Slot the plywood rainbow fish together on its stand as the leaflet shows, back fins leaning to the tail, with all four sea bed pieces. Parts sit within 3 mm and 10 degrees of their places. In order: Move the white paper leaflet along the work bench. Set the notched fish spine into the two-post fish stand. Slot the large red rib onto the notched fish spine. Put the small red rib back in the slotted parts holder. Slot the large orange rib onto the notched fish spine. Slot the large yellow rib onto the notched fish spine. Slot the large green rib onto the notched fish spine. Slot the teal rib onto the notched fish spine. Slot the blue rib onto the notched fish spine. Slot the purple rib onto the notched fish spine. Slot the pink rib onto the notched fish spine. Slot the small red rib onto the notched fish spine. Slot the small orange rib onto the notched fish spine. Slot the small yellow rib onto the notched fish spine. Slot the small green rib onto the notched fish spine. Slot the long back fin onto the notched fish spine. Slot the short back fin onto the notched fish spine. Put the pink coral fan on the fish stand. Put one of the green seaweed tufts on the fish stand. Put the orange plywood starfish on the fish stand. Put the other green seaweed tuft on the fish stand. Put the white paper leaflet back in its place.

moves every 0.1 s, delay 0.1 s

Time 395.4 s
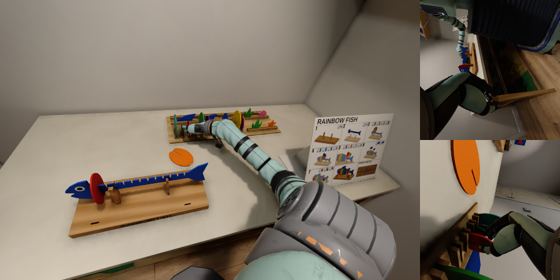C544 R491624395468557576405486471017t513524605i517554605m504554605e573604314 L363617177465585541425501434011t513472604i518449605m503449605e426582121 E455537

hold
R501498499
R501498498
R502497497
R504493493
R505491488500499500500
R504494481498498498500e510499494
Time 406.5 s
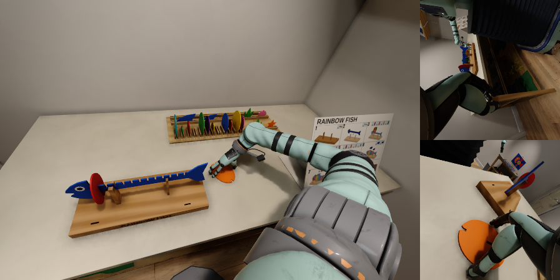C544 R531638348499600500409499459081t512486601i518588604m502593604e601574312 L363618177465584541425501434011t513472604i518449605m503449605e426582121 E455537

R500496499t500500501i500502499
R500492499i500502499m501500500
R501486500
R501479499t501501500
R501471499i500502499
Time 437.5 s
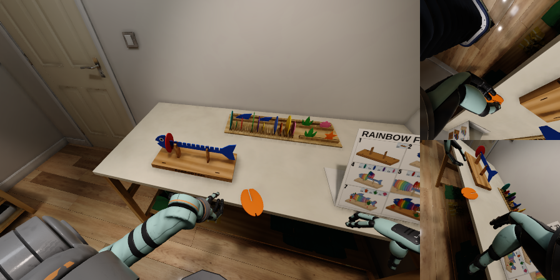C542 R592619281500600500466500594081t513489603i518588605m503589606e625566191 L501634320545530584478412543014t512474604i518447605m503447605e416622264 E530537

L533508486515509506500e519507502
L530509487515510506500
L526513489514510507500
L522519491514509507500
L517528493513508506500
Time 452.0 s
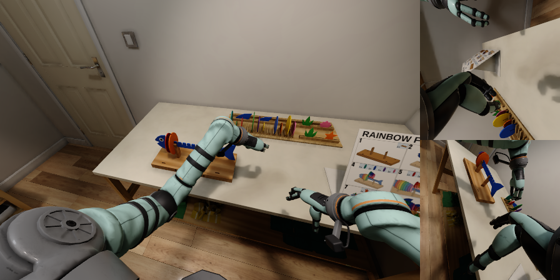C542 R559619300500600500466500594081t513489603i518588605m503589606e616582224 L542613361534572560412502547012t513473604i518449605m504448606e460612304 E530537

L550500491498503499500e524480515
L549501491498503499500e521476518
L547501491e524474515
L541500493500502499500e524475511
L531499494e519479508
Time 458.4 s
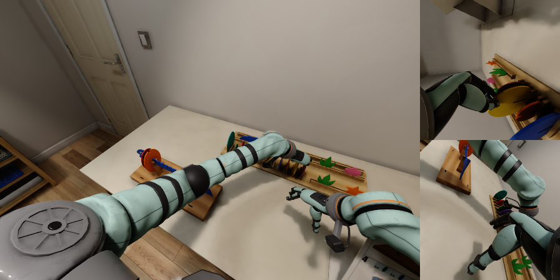C542 R559619300500600500466500594081t513489603i518588605m503589606e616582224 L582628355540574555416504555002t513468605i518454606m504454606e482594312 E530537

Lt501494498i500501499
hold
Li500502499m500502499
hold
L499498499
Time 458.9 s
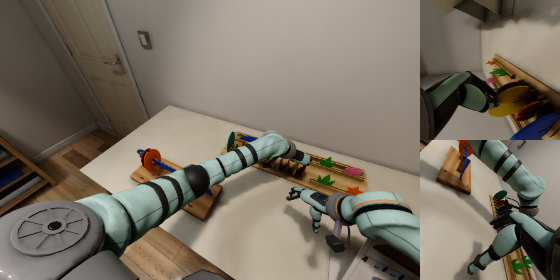C542 R559619300500600500466500594081t513489603i518588605m503589606e616582224 L582628355539574555416504555001t513468604i518454605m504454605e482594312 E530537

hold
L499495499
L499492499
L499487499
L498480498
L495469493
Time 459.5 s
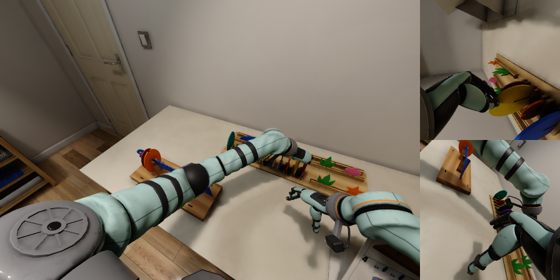C542 R559619300500600500466500594081t513489603i518588605m503589606e616582224 L582624355539574555416504555001t513468604i518454605m504454605e482594313 E530537

L492459488
L490453485
L487450484
L479451485
L470456489
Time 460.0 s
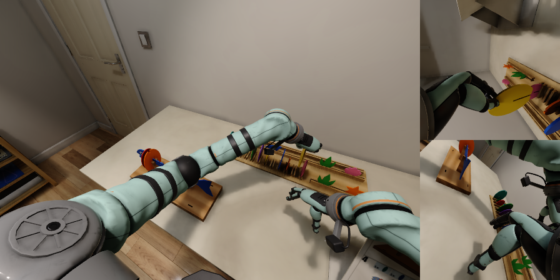C542 R559619300500600500466500594081t513489603i518588605m503589606e616582224 L577601348540574555416504555001t513468604i518454605m504454605e476591318 E530537

L459467495
L451477501
L447486505e458502507
L445491507e456504503
L445493508
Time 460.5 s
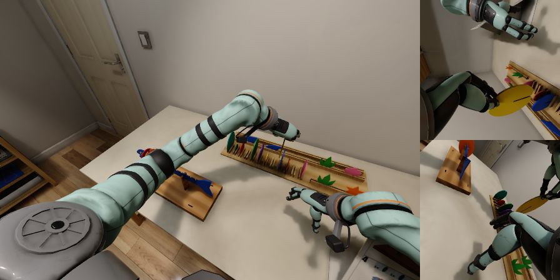C542 R559619300500600500465500594081t513489603i518588605m503589606e616582224 L553588348540574555416505554001t513468604i518454605m504454605e458590324 E530537

L445494508
L445494508
L445494508e454497492
L445494508e456496489
L446494508e456494487
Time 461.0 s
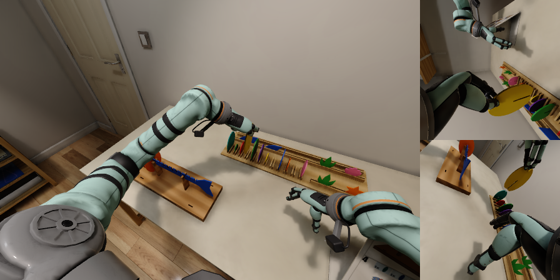C542 R559619300500600500465500594081t513489603i518588605m503589606e617582224 L523585353540574555416505555001t513468604i518454605m504454605e431589323 E530537

L446494508e458493485
L445494508e460493483
L445494508e463493481
L446494508e466492480
L446493508e470492479
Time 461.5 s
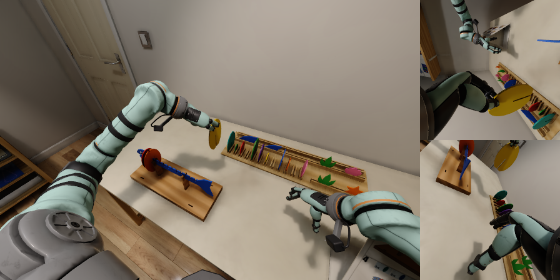C542 R559619300500600500465500594081t513489603i518588605m503589606e617582224 L493582357540574555416505555001t513468604i518454605m504454605e408586314 E530537

L446493508e473493479
L445494507e476493480
L445494508e479493481
L446494508e482492483
L446496506e484493484
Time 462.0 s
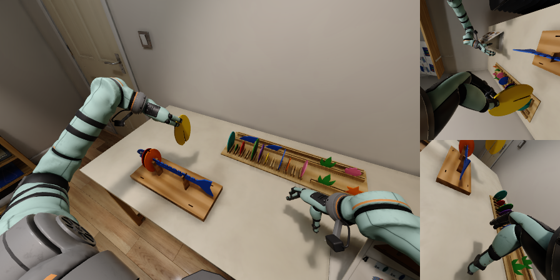C542 R559619301500600500465500594081t513489603i518588605m503589606e617582224 L463579362540574554417505555001t513468604i518454605m504454605e394582302 E530537

L447503501e486499481
L449512496
L458524488
L469533481
L480530482
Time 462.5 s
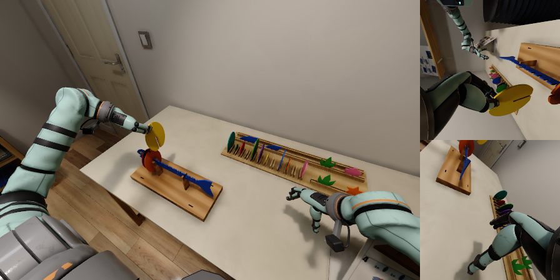C542 R559619301500600500465500594081t513489603i518588605m503589606e617582224 L440585361540574554417505555001t513468604i518454605m504454605e386584290 E530537

L489523486t499496499m500503499
L496512491
hold
hold
hold
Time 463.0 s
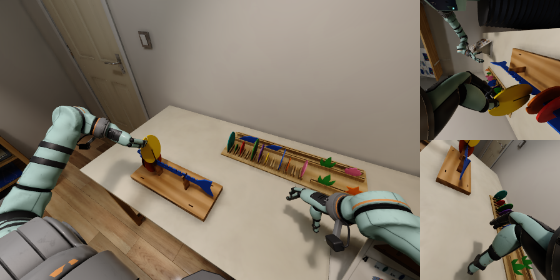C542 R559619301500600500466500594081t513489603i518588605m503589606e617582224 L434596356540574555416504555001t512468605i518454605m504455605e386590281 E530537

hold
hold
L501498498
hold
hold
hold
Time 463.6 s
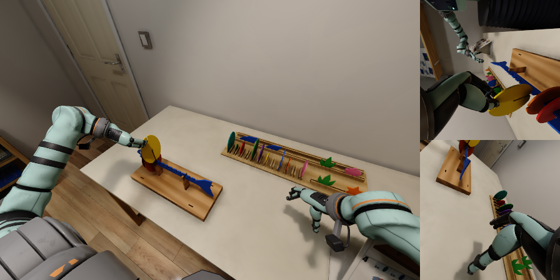C542 R559619301500600500466500594081t513489603i518588605m503589606e617582224 L434596355540574554416505555001t512468605i518454605m504455605e385590281 E530537

L500501498503500501500
L500504497505501502500
L501506497505501502500
L501508498504501501500
L501513499
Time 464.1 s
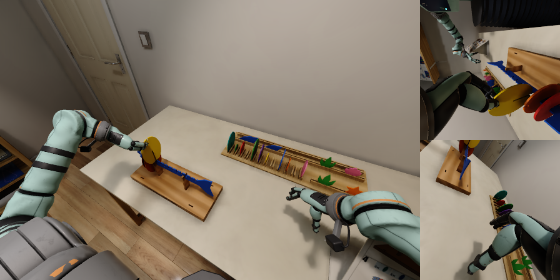C542 R559619301500600500466500594081t513489603i518588605m503589606e617582224 L434599355539571559417499556001t512468605i518454605m504455605e387593280 E530537

L500518499
L500521498
L500523498
L500520499
L500516499
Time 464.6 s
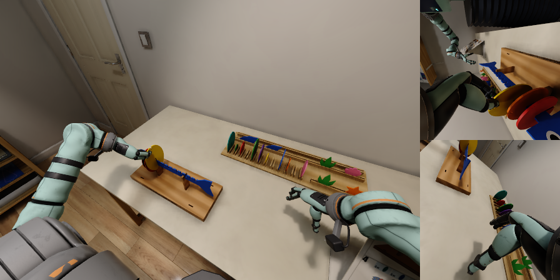C542 R559619301500600500466500594081t513489603i518588605m503589606e617582224 L434610355539571559417499556001t512468605i518454605m504455605e390599277 E530537

L501514498e508510498
L501511498t501495498e508509499
L500505498
hold
hold
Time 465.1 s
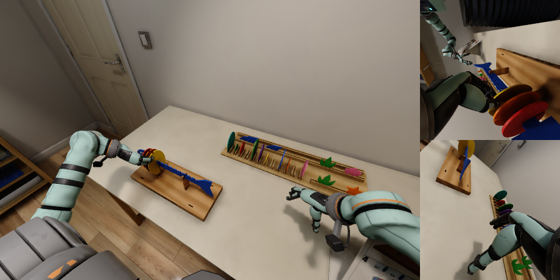C542 R559619301500600500466500594081t513489603i518588605m503589606e617582224 L434617355539571559417499556001t513468604i518454605m504455605e394604275 E530537

hold
L501498499t500496499m500501499
Lt500499500i500501500m500501500
Lt500501500i500499500m500499500
Lt500501500i500498500m500499500
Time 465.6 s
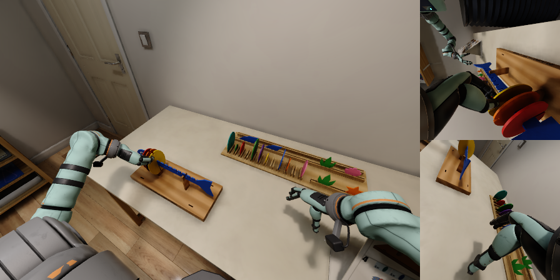C542 R559619301500600500466500594081t513489603i518588605m503589606e617582224 L434617355539571559417499556002t513468605i518454605m504455605e394604275 E530537

Lt500502500i500498500m500498500
Lt500503500i500497500m500497500
Li500497500m500496500
Lm500496500
hold
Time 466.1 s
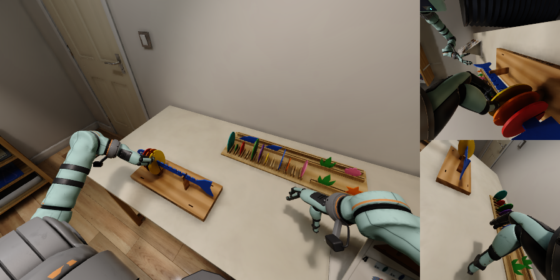C542 R559619301500600500466500594081t513489603i518588605m503589606e617582224 L434617355539571559417499556008t513472605i518450605m504451605e394604275 E530537

hold
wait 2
L501498498
L501498497
L500497496
L498492494
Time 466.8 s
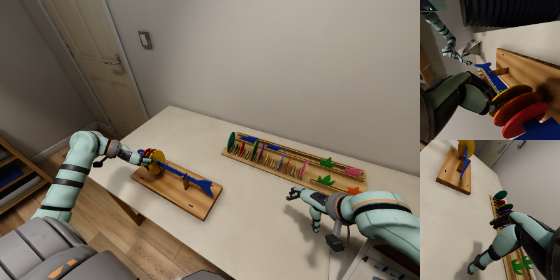C542 R559619301500600500466500594081t513489603i518588605m503589606e617582224 L434617355539571559417499556010t513472605i518450605m503449605e393604275 E530537

L497487492
L502482492
L511479495
L529488502499500500500
L545499509497500501500
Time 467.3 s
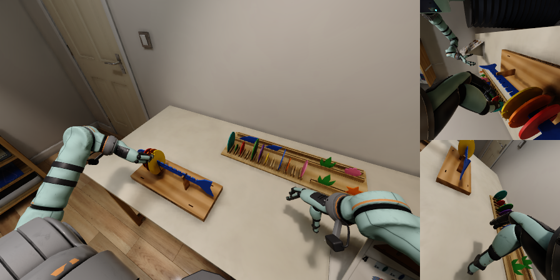C542 R559619301500600500466500594081t513489603i518588605m503589606e617582225 L437609352538571559417499556010t513472605i518450605m503449605e391601274 E530537

L551504512497500501500
L552504513497500501500e524510528
L552504512496499501500e527510529
L551504511496499501500e528507529
L551505511497500501500e530506529
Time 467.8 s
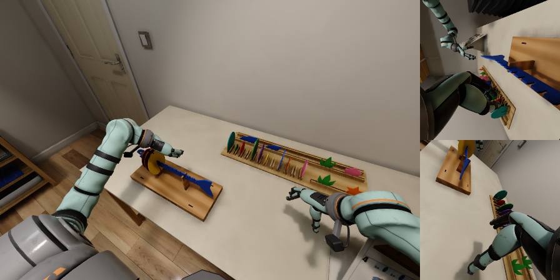C542 R559619301500600500466500594081t513489603i518588605m503589606e617582224 L464612359536576554417500555010t513472605i518450605m503449605e401604288 E530537

L552505512497500501500e533505528
L552504512496499501500e536504528
L552504512496499501500
L552505512497500501500
L552505512497500501500
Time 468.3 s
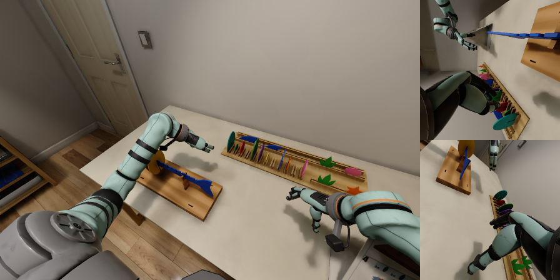C542 R559619300500600500466500594081t513489603i518588605m503589606e617582224 L492616366534581548416502554010t513472605i518450605m503449605e419606303 E530537

L552504512496499501500
L552504512496499501500
L551505512497500501500e549493515
L551505511497500501500
L552505511497499501500
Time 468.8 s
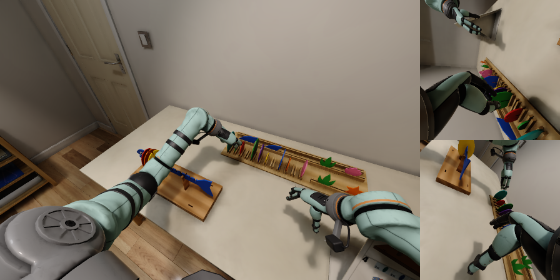C542 R559619300500600500466500594081t513489603i518588605m503589606e617582224 L520620373532585542416505554010t513472605i518450605m503449605e442603314 E530537

L549505511498499501500
L539503508
L528501505
L514500502
hold
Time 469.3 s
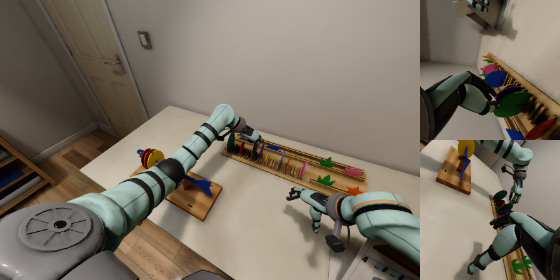C542 R559619300500600500466500594081t513489603i518588605m503589606e616582224 L541622378530587540415505553010t513472605i518450605m503449605e463595319 E530537

L499499498500500500500
hold
L500499499
L502503502
L503507504
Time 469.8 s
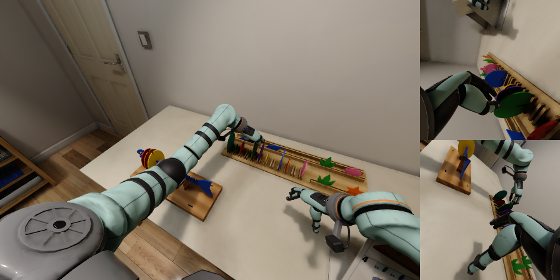C542 R559619300500600500466500594081t513489603i518588605m503589606e616582224 L542623378530587540415505553010t513472605i518450605m503449605e465595319 E530537

L502507503
L502506502
L501503501
hold
hold
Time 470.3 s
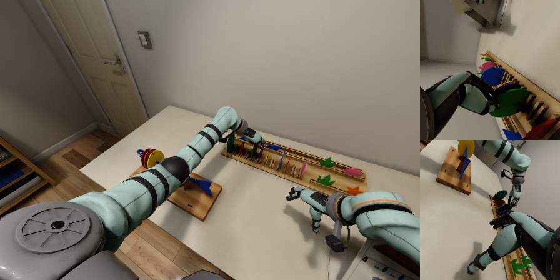C542 R559619300500600500466500594081t513489603i518588605m503589606e616582224 L543627380530587540415505553010t513472605i518450605m503449605e468593320 E530537

hold
hold
L499499499
hold
L499498499
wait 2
L499498499t500494500i500505500m500505500
hold
Lm500505500
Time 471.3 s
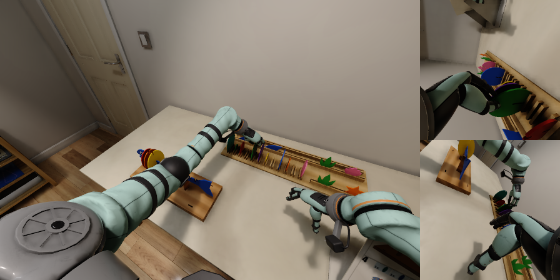C542 R559619300500600500466500594081t513489603i518588605m503589606e616582224 L543627380530587540415505553009t513471605i518450605m503450605e468593320 E530537

Lt500495500i499505500m500505500
Lt500498500i499501500m500501500
Lt500495498i499503499m500501499
hold
Lt501492498i500505499m500503499
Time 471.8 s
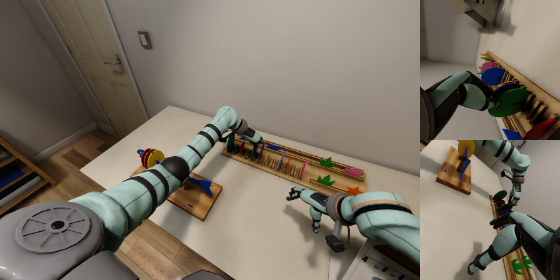C542 R559619300500600500466500594081t513489603i518588605m503589606e616582224 L543627380530587540415505553001t512468605i517454606m503454606e468593320 E530537

L499497499m500504499
L499494499
L499490498
L500484498
L494481492
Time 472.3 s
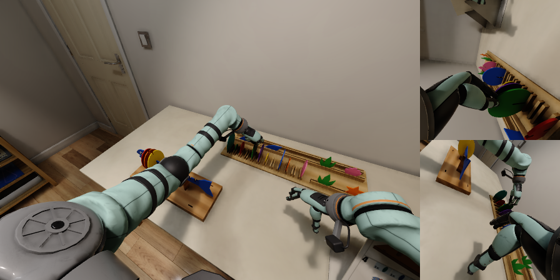C542 R559619300500600500466500594081t513489603i518588605m503589606e616582224 L543625380530587540415505553000t513467605i518454606m503454606e467593320 E530537

L484483480
L472485472
L462484472
L456485478
L452486486e461507493
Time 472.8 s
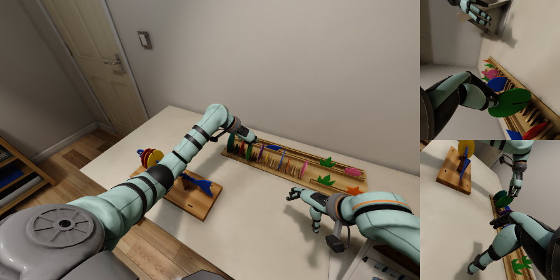C542 R559619300500600500465500594081t513489603i518588605m503589606e616582224 L532616370530586541415505553000t513467605i518454606m503454606e453600317 E530537

L451486490e462503494
L451485491e461499494
L450485491
L450485491
L450486491
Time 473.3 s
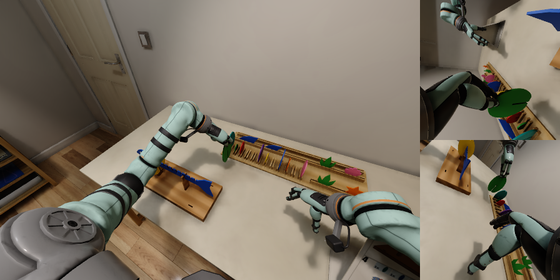C542 R559619300500600500465500594081t513489603i518588605m503589606e616582224 L506609364530586541415505553000t513467605i518454606m503454606e430602313 E530537

L450486492
L451485492e465490487
L451485492t500493498i500505498m500502499e467490486
L450485491e467488484
L450485491
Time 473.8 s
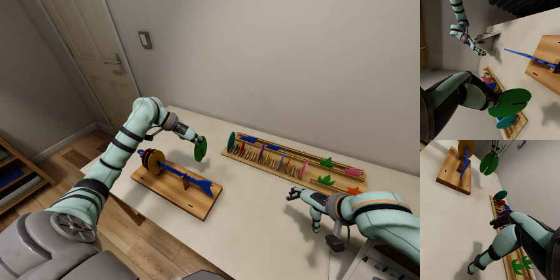C542 R559619300500600500465500594081t513489603i518588605m503589606e617582224 L479602360530586540415505553000t513467605i518455606m503454606e409597306 E530537

L451485491
L451485491
L451484491
L452485491
L460492493e485491485
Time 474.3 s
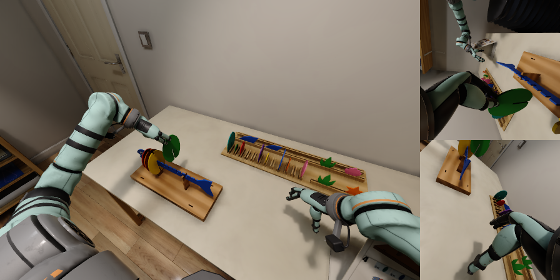C542 R559619301500600500465500594081t513489603i518588605m503589606e617582224 L452594356531586540415505553000t512467605i518455606m503454606e392589295 E530537

L474502495
L486506497
hold
hold
hold
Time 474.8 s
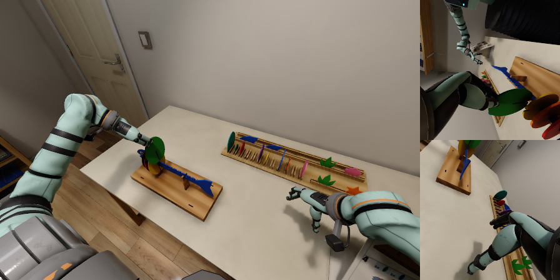C542 R559619301500600500466500594081t513489603i518588605m503589606e617582224 L439594354531586540416505553000t512467605i518455606m503454606e388587289 E530537

hold
hold
hold
L501499498
hold
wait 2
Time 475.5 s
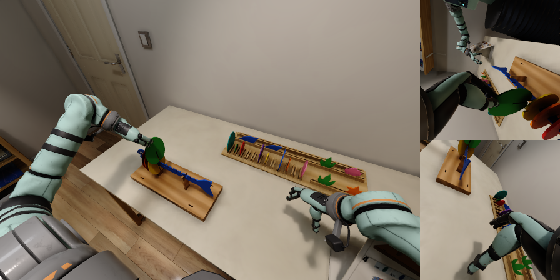C542 R559619301500600500466500594081t513489603i518588605m503589606e617582224 L439595354530587540415505553000t512467605i518455606m503454606e388587289 E530537

L501503498501499500500
L501508498502498500500
L500513498501498499500
L500518499
L501522499
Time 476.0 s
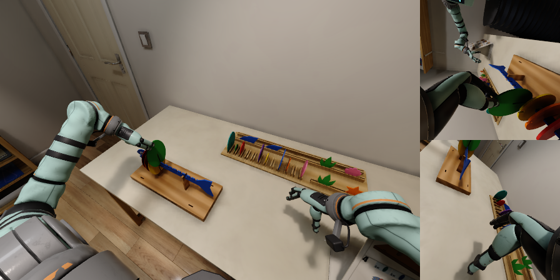C542 R559619301500600500466500594081t513489603i518588605m503589606e617582224 L439600354530586542414505551000t512467605i518455606m503454606e389591287 E530537

L501524498
L500522498
L500518499
L501514499e508511498
L501511498e508510498
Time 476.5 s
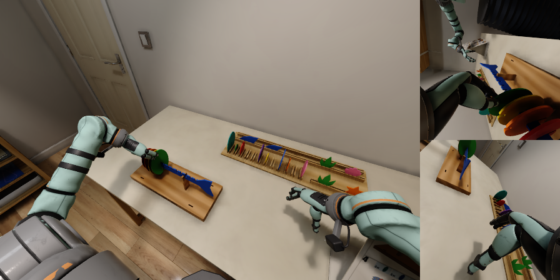C542 R559619301500600500466500594081t513489603i518588605m503589606e617582224 L439611354530586542414505551000t512467605i518455606m503454606e393598284 E530537

L500506498
hold
L500498499500500501500
hold
Lt500495498i499503499
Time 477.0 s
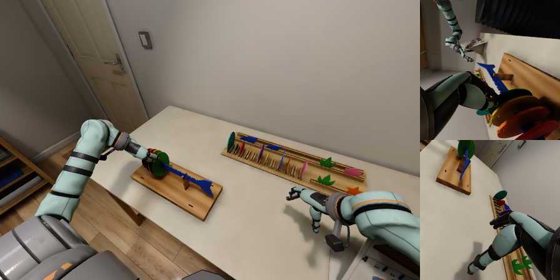C542 R559619301500600500466500594081t513489603i518588605m503589606e617582224 L439615354530586542414505551000t512467605i518455606m503454606e395601283 E530537

Lt500498500i500501500m500501500
L501499498t500501500i500499500m500499500
Lt500501500i500499500m500498500
Lt500502500i500498500m500498500
Lt500502500i500497500m500497500
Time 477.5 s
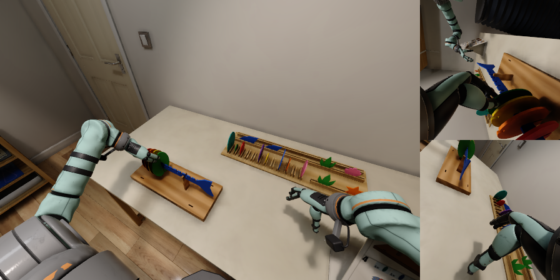C542 R559619301500600500466500594081t513489603i518588605m503589606e617582224 L439615354529586542414505551003t512469606i518454606m503453606e395601283 E530537

Lt500506500i500495500m500495500
Lt500504499m500496499
Li500497499m500498499
Lt501500499
hold
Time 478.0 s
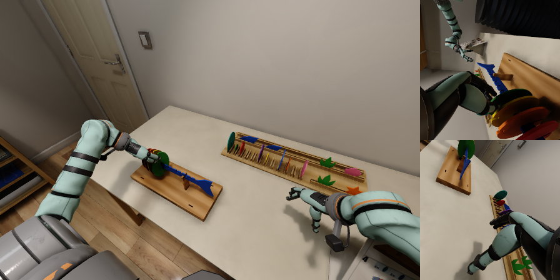C542 R559619301500600500466500594081t513489603i518588605m503589606e617582224 L439615354529586542414505551012t512473605i518449606m503448605e395601283 E530537

hold
L501497498
hold
L500496497
L499492495
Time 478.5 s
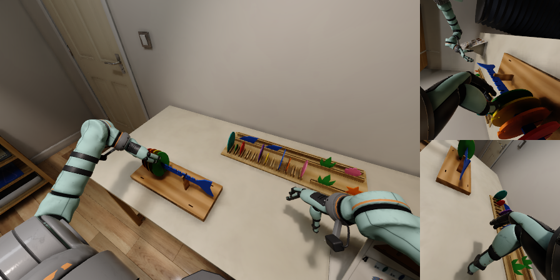C542 R559619301500600500466500594081t513489603i518588605m503589606e617582224 L439615353529586542414505551012t513473604i518448605m503449605e394601283 E530537

L500488495
L511486499501500499500
L525486505
L538489512502500499500
L546493517504501498500e526511526
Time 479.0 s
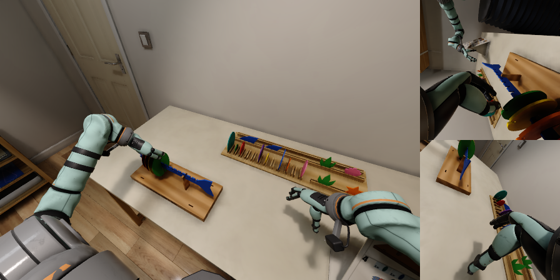C542 R559619301500600500466500594081t513489603i518588605m503589606e617582225 L445610354530586542414505551012t513473604i518448605m503449605e395599286 E530537

L549495518504501497500e532513526
L549495518504501497500e534511525
L549494517505501497500
L549495517505500497500
L549495518505500497500
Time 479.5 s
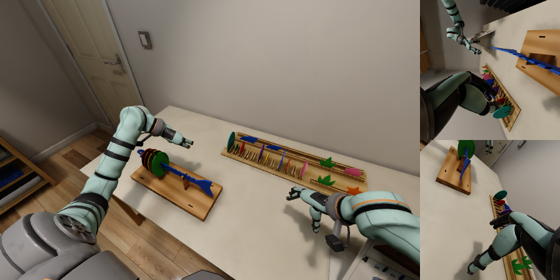C542 R559619301500600500466500594081t513489603i518588605m503589606e617582224 L471607364534581547415505553012t513473604i518448605m503449605e411604299 E530537

L549496519505501497500e542505520
L548500520505501497500e545505517
L546505521504500497500e544503514
L542513524503500498500e543501512
L537521526
